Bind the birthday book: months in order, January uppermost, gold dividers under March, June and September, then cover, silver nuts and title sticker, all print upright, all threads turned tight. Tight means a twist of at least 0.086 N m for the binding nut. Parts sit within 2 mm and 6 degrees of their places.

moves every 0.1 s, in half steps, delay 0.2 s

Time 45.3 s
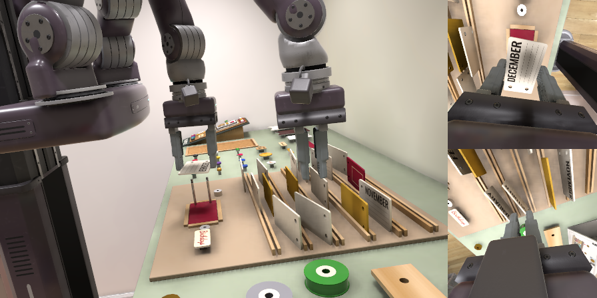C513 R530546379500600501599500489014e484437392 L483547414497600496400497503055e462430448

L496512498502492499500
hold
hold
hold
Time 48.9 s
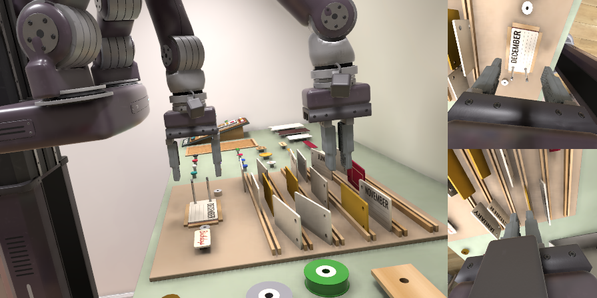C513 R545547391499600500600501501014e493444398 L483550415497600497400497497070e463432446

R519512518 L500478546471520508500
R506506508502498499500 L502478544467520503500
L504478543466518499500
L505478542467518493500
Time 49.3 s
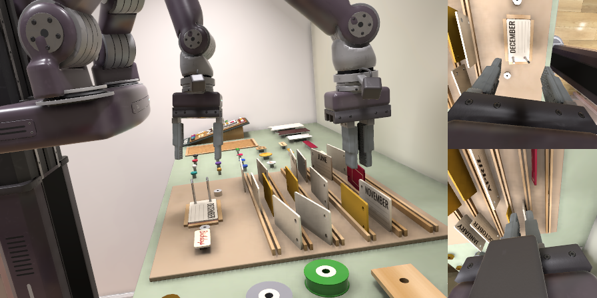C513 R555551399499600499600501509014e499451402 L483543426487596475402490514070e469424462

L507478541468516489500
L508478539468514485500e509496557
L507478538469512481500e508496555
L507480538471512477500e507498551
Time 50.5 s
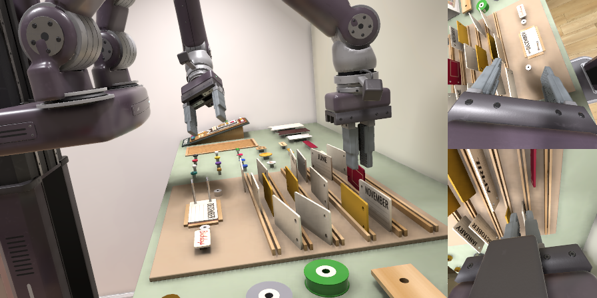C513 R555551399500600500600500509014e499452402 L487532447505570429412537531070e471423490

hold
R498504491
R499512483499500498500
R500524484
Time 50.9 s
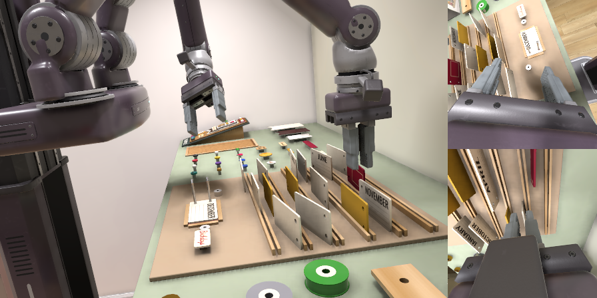C513 R555551399500600500600500509014e499452402 L487532447504571429412537531070e471423490

R498532491
R498534497
R498528501
R498516501
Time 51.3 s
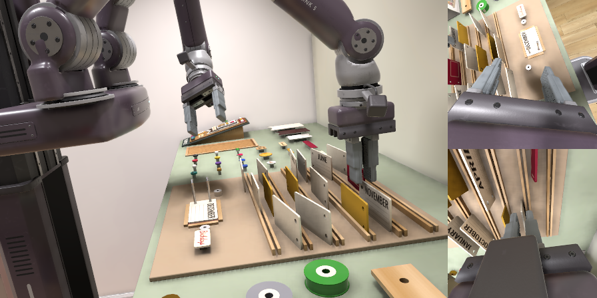C513 R555557396500600500600500509014e500456400 L487532447504571429412537531070e471423490

R498506501
hold
hold
R497498500500500500486
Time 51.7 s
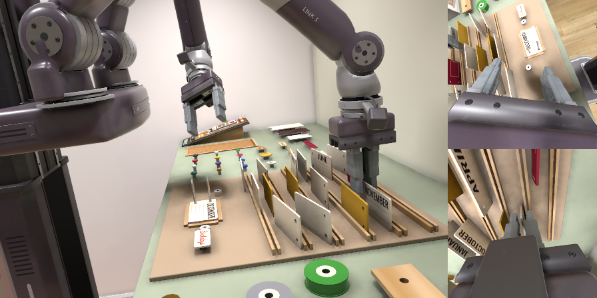C513 R555561396500600500600500509014e501459400 L487532447504571429412537531070e471423490

hold
hold
R498498501
hold
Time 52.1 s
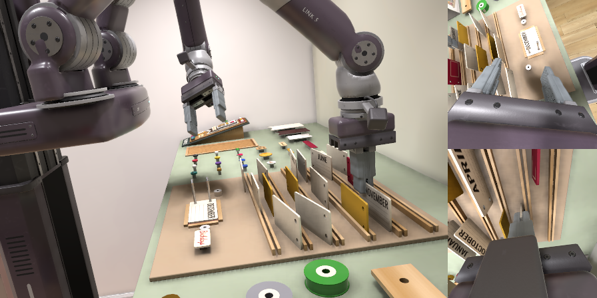C513 R555561396500600500600500509002e501459400 L487532447504571429412537531070e471423490

hold
R498482501 L498498501501504494500
R498460501 L498498501500508490500
R496432501 L498498501500514484500
R496412501 L498498501501522479500
R496408501e482442504 L497498502502526473500
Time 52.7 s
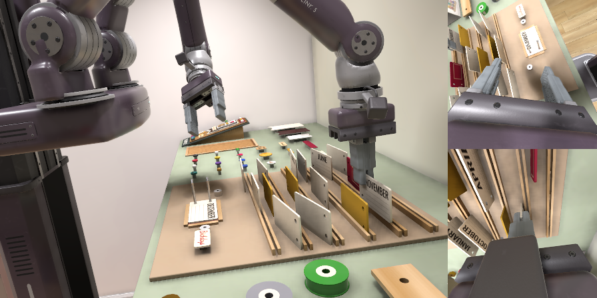C513 R555555396500600500600500509002e501456400 L487532447505571429416541535070e471423490

R495420504501502502500e490442500 L498500501502526473500e497500502
R487448510504510502500 L498500501502526473500
R477474516510518503500 L498498501502526473500
R466490525512526503500 L498498501502526473500
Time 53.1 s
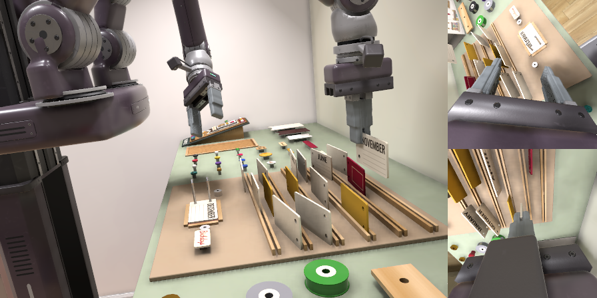C513 R555537396501600500600499508002e497443401 L487532447505571429434555551070e470424491

R460496530515530503500 L497498500502526473500
R458500531517532505500 L497498500502526473500
R456502532518534506500 L498498501502526473500
R456502532517534509500 L498500501502526473500
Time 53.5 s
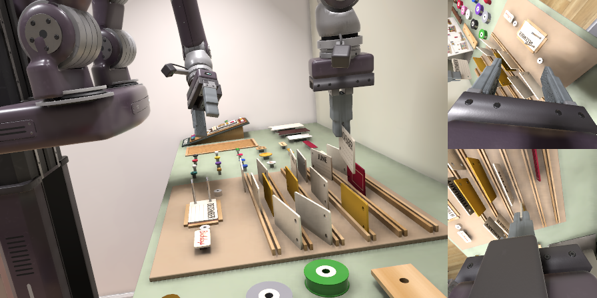C513 R547536401499599510599502487002e492437401 L487532447505571429458566563070e469424491

R458502531517532509500 L498498501502526473500
R456502532517532509500 L498498501501522479500
R456502532517532509500 L498498501502516483500
R456502532516532510500 L497498500501510489500
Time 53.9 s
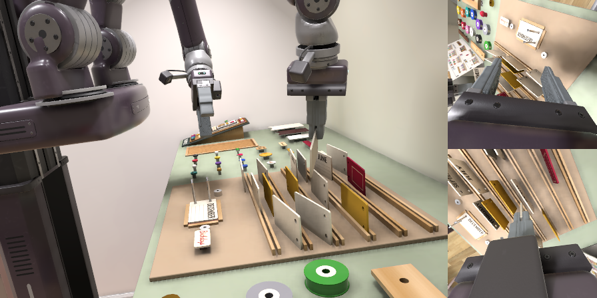C513 R538537408498597523592511463002e488434400 L488532447505571429485571569070e467424491

R456500532516532513500 L497498500
R458500531516532513500
R458502531516530513500 L498500501500500500500
R458502531517530515500
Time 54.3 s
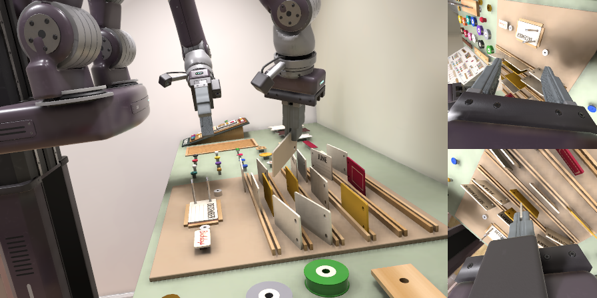C513 R529537415497594535579524443002e484432400 L487532447505571429494571570070e466424491

R458500531517530515500 L498498501
R458500531517530515500
R456500532517530518500
R458500531517528518500
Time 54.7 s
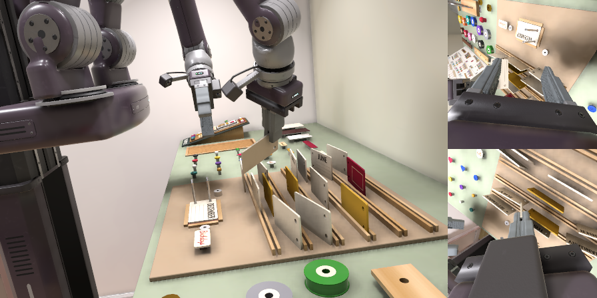C513 R520538422497588547560539430002e481431400 L488532447505571429495571571070e466425491

R458500531518526519500
R457500529516526520500e500500497 L498502497e498500501
R457500529516526520500 L498508491e499510496
R458500531516526520500 L498512488e504514492
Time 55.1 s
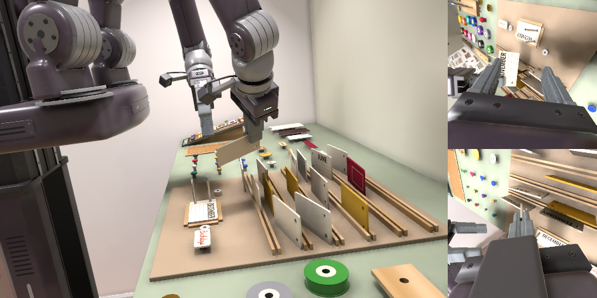C513 R511538429496581558537555425002e479431399 L488532447505571429494571571070e466425492

R460500530515526522500 L499512486e507512489
R463498524512520518500 L499512486
R472498517511514514500 L498510488
R483500511507508509500 L498506494
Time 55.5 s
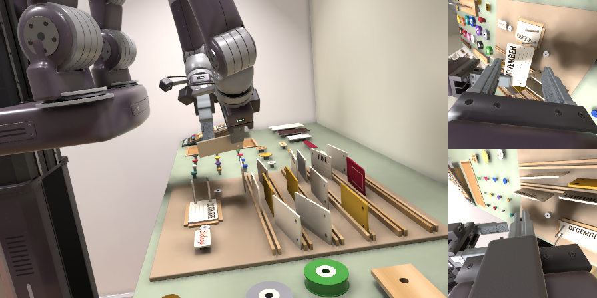C513 R502539435496574567512567427002e478432399 L488535444505571430494571571070e467427490

R492500506 L498502497
R497498502500500500500
hold
hold
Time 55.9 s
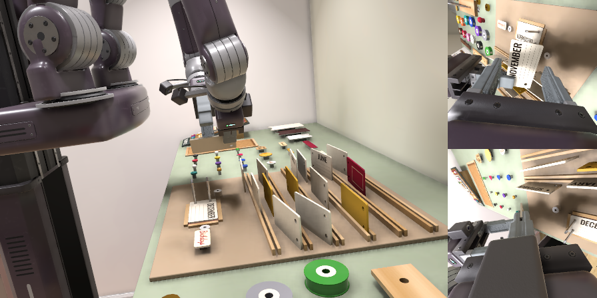C513 R499539437496571571505571430002e478433399 L488536442505571430494571571070e468429488

L503504498
L509510493499502498500
L508514488
L507516487
L503512488502500499500
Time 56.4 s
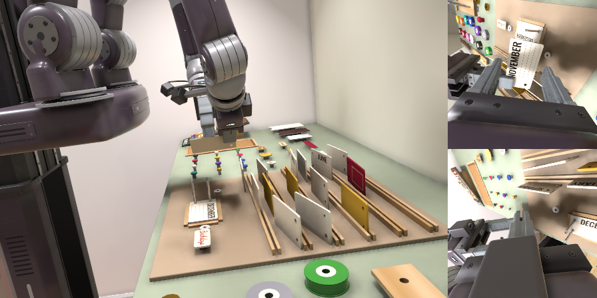C513 R499538437496571571505571429002e478432399 L489538441505571429495571570070e469430487

L498508491
L499504496
hold
hold
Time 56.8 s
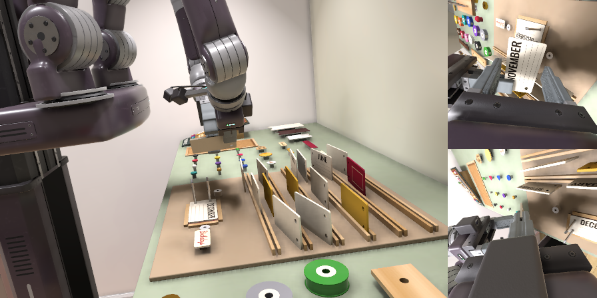C513 R499538437496571571505571429002e478432399 L490541438505571430496571571070e471433485

L498498501500500500481
hold
hold
hold
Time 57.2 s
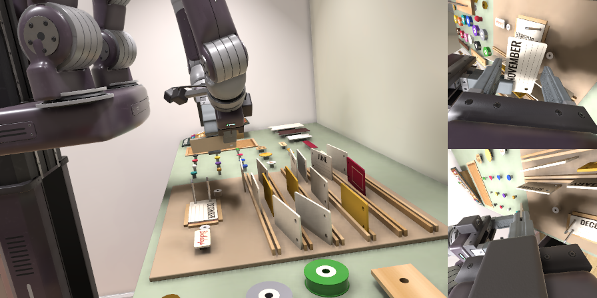C513 R499538437496571571505571429002e478433399 L490541438505571430496571571056e471433485

hold
hold
R497498500500500500512
hold
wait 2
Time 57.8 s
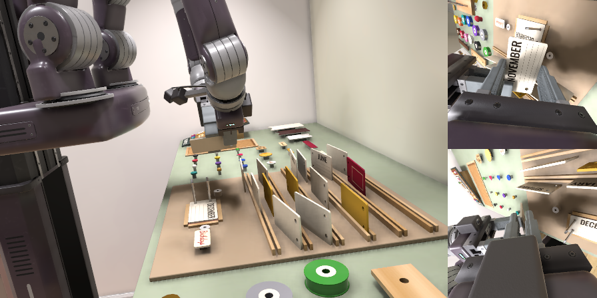C513 R499539437496571571505571429014e478433399 L490541438505571430496570571055e471433485

R499496498
R498490491
R498482481498502501500
R502474470497504502500
R509480460494508505500 L496498498500498503500
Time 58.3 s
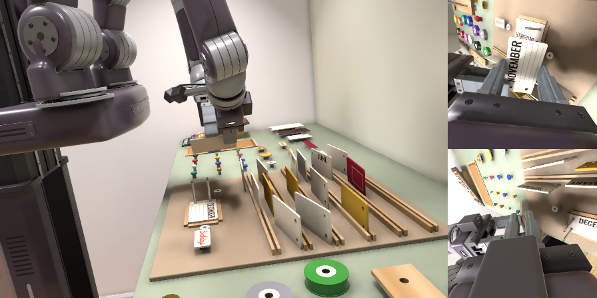C513 R499537435496571571504571429014e477432398 L490541438505571430496570571055e471433485

R518496455489514509500 L495500497502496506500
R522508454484520512500 L494502492507492515500
R525512452481524515500 L493504488511486524500
R525514452481526515500 L490504485514482527500
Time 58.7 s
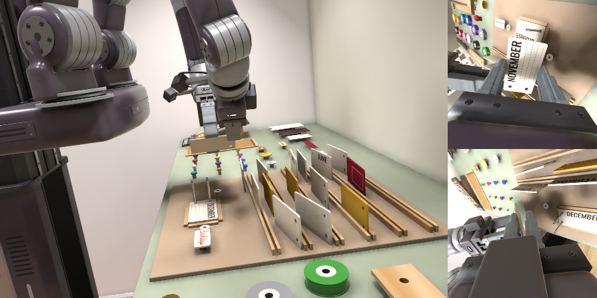C513 R502535426498575566495566425014e475428395 L490541438504572431491569572055e471433484

R525514452481526515500 L492504483516482526500
R524514453481524515500 L490504485516480526500
R524514453481524515500 L490504485517478525500
R524512453482526512500 L492504483517476525500
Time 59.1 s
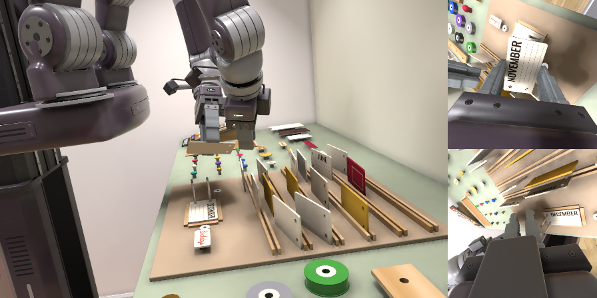C513 R508538415500583555472553420014e477428392 L489543434497579439468557576055e472431479

R524512453482528512500 L489504483517476522500
R524512453482528512500 L489504483519476521500
R523512451480528511500 L492504483519474521500
R524514450480528511500 L493504485519472518500
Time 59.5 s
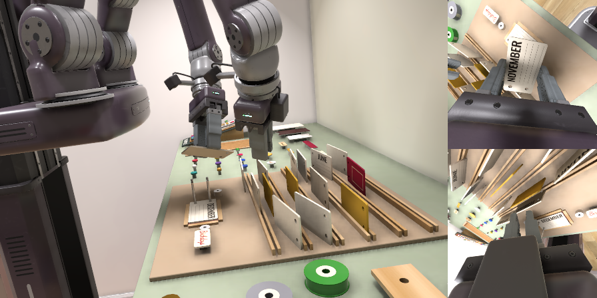C513 R514541404501590543451538422014e481429390 L487544430492586450446539574055e472429472

R527514450480528511500 L490504485520472515500
R525512452482530509500 L492504483520472515500
R524512450481530508500 L492504483520470512500
R524512450481530508500 L493504485520470509500
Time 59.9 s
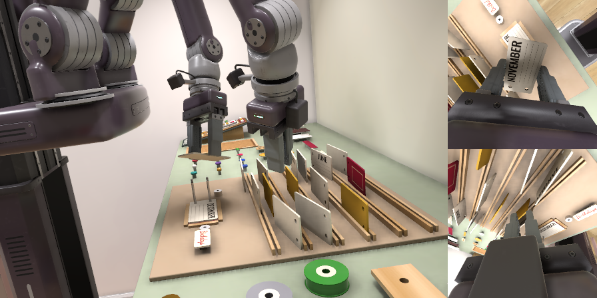C513 R520545393501596530432522430014e484430388 L486545426489592461427519565055e471428465

R524510450481530508500 L493504485520470509500
R524510450479532506500 L492504483519468508500
R526512449480532503500 L492502483519468505500
R524512453481530502500 L493502485520466502500
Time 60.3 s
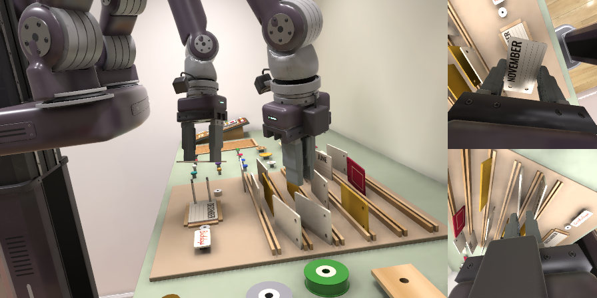C513 R527548380500599514415507448014e489434385 L485547422489596475411502546055e469428457

R520508458484526502500 L495504484520466499500
R513506472487518503500 L495504484520466499500
R506502485490510500500 L493502485519466498500
R502500493 L493506485516466495500
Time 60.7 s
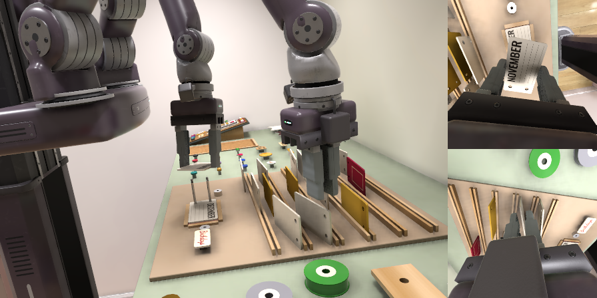C513 R532551371500600503407501464014e492437384 L484548418493599486403496526055e466429452

R499498498499502498500 L495512484513468494500
L496516488511472494500
L497520492506480495500
R498498504 L496518495505488496500
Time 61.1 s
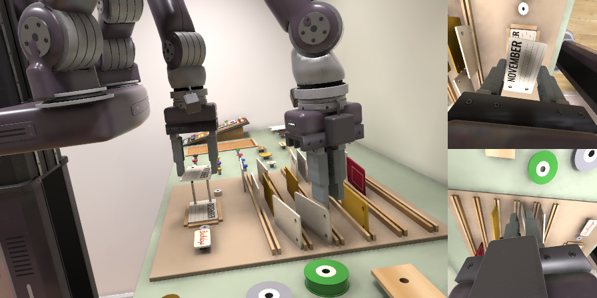C513 R533551369500600500406500467014e493438384 L483550414498600498400498499055e463434445

L497510500
hold
hold
hold
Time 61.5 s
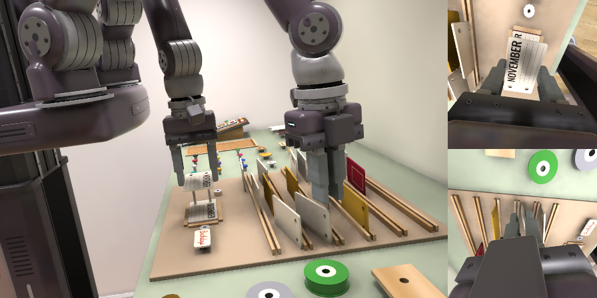C513 R533551369500600500406500467014e493438384 L483553413500600500400500493055e462436443

R496502511 L498504501
R493510521 L498510501498498501500
R494522518 L500518503
R496532511 L498526504500500500500
R499532506501500502500 L498538501
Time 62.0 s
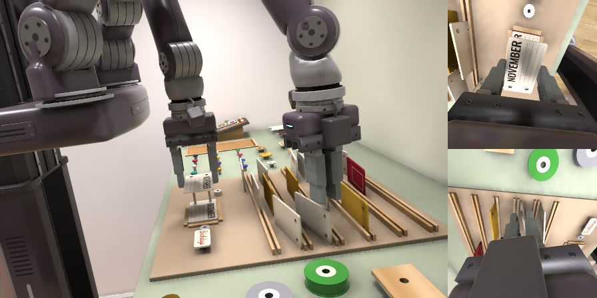C513 R532552371500600500406500467014e493438385 L483554413499600500400499493055e463437443

R498528501 L497546500
R498516501 L496542501
R497506502499500498486 L497532502
L497518502
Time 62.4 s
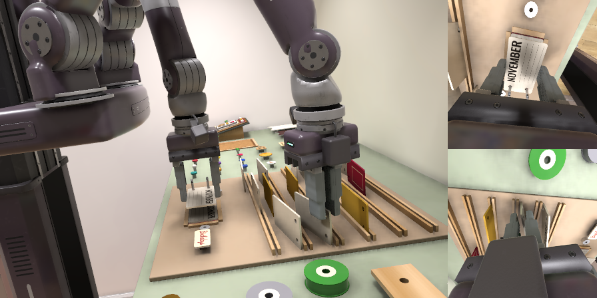C513 R532560373499600501406499467014e496443385 L483563413499600500400499493055e465443440

L498506501
hold
L498498501500500500510
hold
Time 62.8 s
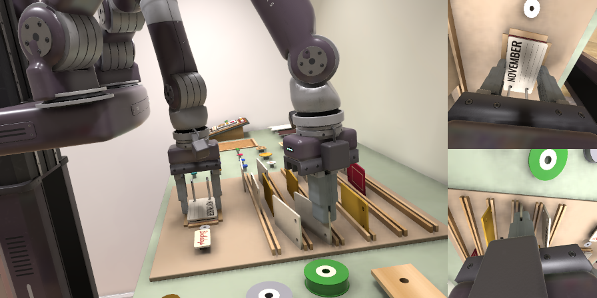C513 R532561373500600500406500467002e496444385 L483568413499600500400499493055e466447438

hold
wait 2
L498498501500500500492
hold
hold
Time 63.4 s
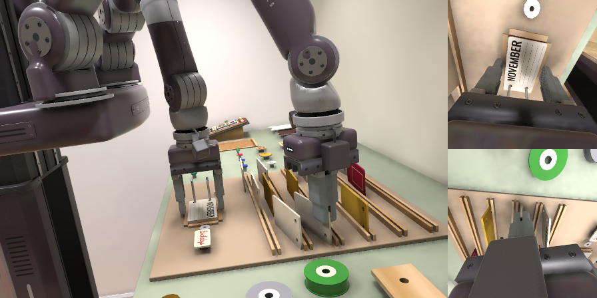C513 R532561373500600500406500467002e496444385 L483568413499600500400499493065e466447438

hold
hold
L500486503
R498496501 L500466503
R498482501 L497440502
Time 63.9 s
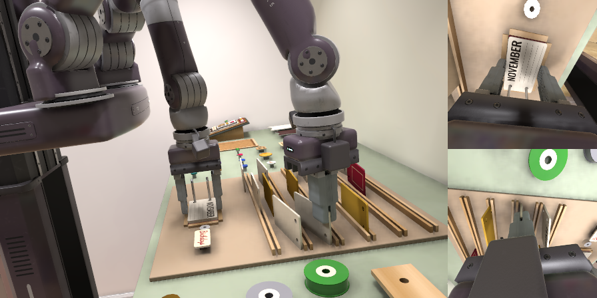C513 R532561373500600500406500467002e496444385 L483568413499600500400499493057e466447438

R498460501 L497424502500502500513
R497434502 L498428507497508502500
R495418504 L498444514494514505500
R495428509503496500500 L499464521491522507500
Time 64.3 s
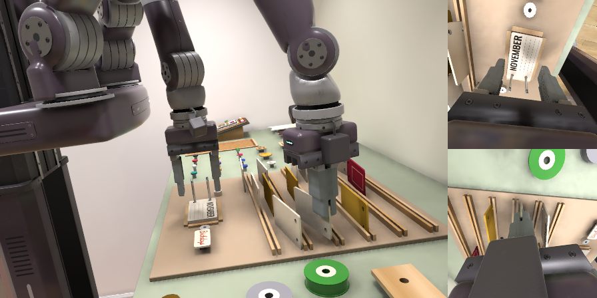C513 R532557373500600500406500467002e495441385 L483556413499600500400499493071e463438442

R492448519506490501500 L500480523488530507500
R485472532510482500500 L501486524485532507500
R478490546516476498500 L501486527484532505500
R471496554519470495500 L500488528481534502500
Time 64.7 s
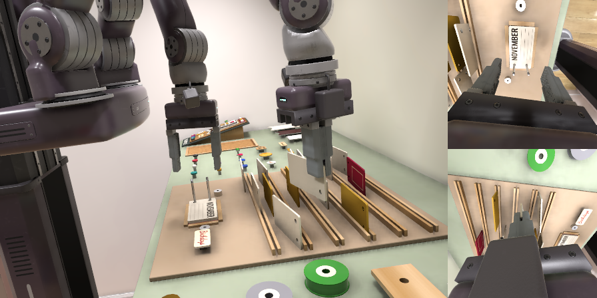C513 R531541375500600503408501462002e488429388 L483547417493599492401494513070e465429451

R471496556519468495500 L498488527480534501500
R471498556519468495500 L500486526480534501500
R472498555519470492500 L501488524480532498500
R471498556521470491500 L503488526478532495500
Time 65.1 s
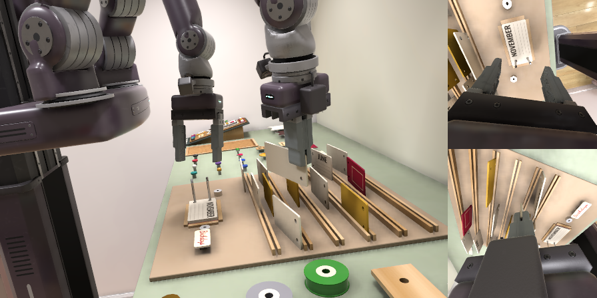C513 R526541385501599514417509445002e485427390 L483545423489598481406496535070e467427456

R471496556518470491500 L503486526479532493500
R471496556518470491500 L501486524480530491500
R472496555520470489500 L501488524478530489500e512494531
R471496554518470488500 L501488524477528487500e514494530
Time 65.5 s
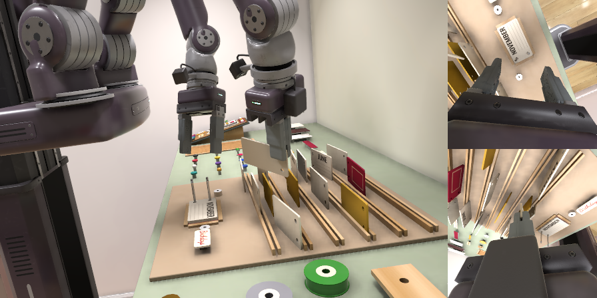C513 R520541397502596529432523430002e482426391 L484542428486594469417506556070e470424464

R473498552518472488500 L503488523478528485500e514494530
R473496552518472488500 L504486525479528483500e509494531
R473494552518472488500 L503486526481526482500
R473496552517474486500e499504506 L501488524479524481500e504498518
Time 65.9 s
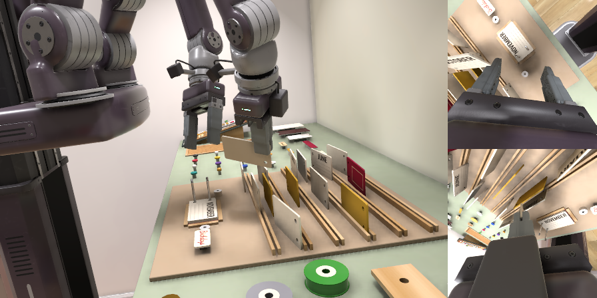C513 R514540409502591542452538421002e480427393 L485540433487589457433524570070e472423471

R473496552517474486500 L503488523480524478500
R471496551518474488500 L506488523480524475500
R473496550517476486500 L505490522482522474500
R473494550517476486500 L502494516483520472500
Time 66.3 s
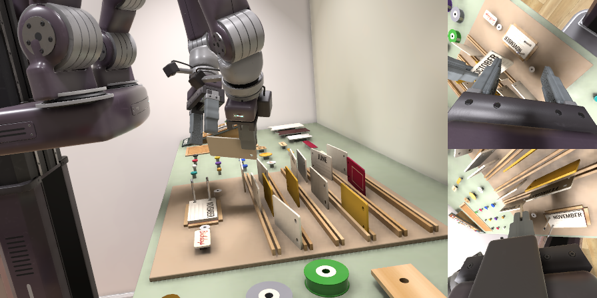C513 R507540422500583556476554419002e479429396 L486537439492582444454547576070e474422479

R473494547517478486500 L503498510483520472500
R477496541516480488500 L505500509485518471500
R480496536514482492500 L506502508486516470500
R484496525511488494500 L504504505491514476500
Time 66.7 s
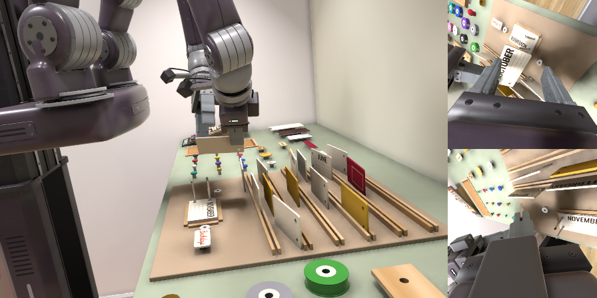C513 R502539431498576565494565424002e478430398 L487536442498576435475562574070e475424483

R490498513 L502502503495508484500
R495498504502498499500 L500500500497504492500
hold
hold
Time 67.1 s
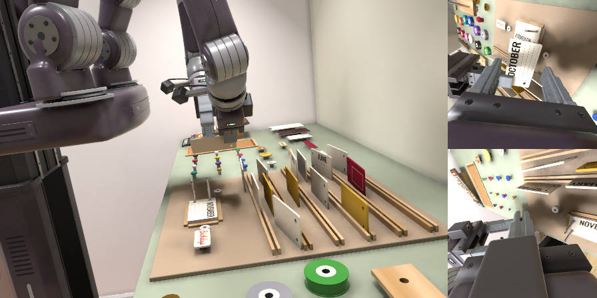C513 R499539437496571570504570429002e478432399 L488537443505571430494570571070e476427486

hold
L500504497
L504510489
L505514483
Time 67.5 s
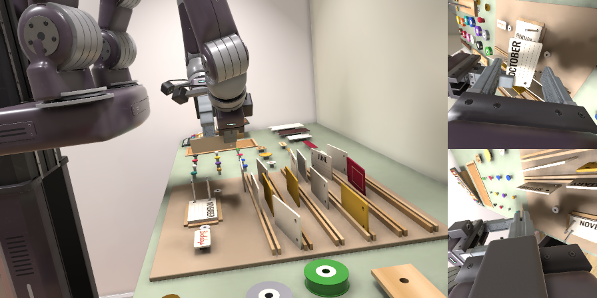C513 R499539437495571570504570429002e479432399 L489537442505571429495571570070e476427486

L502516483
L501512489
L501506492
R497498502
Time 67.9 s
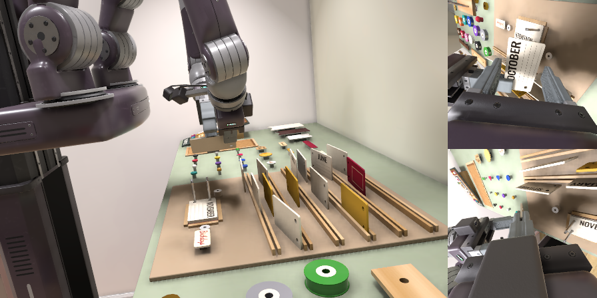C513 R499539436495571570504570429002e478432399 L490540439504571429495571571070e478430483

hold
L498498501500500500481
hold
hold
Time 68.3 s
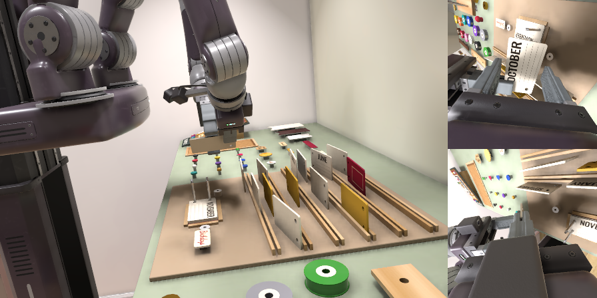C513 R499539437495571570504570429002e478432399 L490541438504571429495571571066e478431482

hold
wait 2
R497498500500500500512
hold
hold
